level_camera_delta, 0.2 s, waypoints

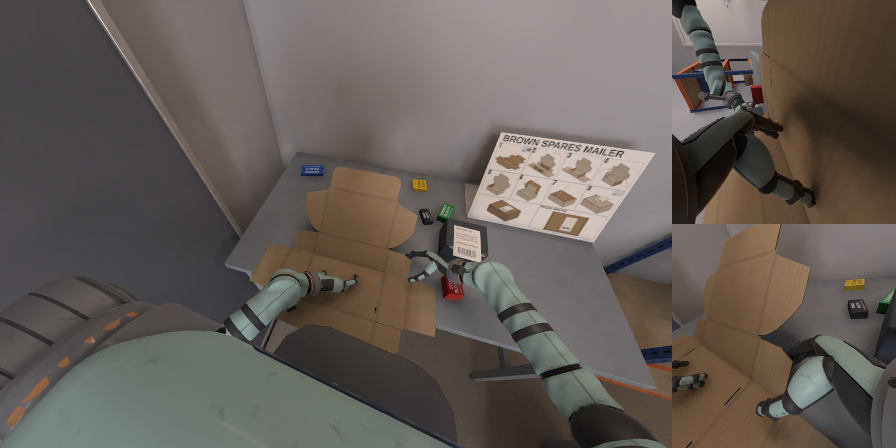R 210 618 291, -82 57 -12, -1 20 98, 60, tips 13 3 105, 18 75 105, 4 76 105. L 1 644 280, 21 70 68, -96 4 26, 81, tips 11 8 102, 18 -91 104, 3 -90 105. Base. Head 22 52. Camera 656, -1 80 60, 100 1 0

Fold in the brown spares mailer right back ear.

R481483473519502484499t500499500i500500501m500500500 L500504500499500500500t506498500i505495497 B500500500 E503498
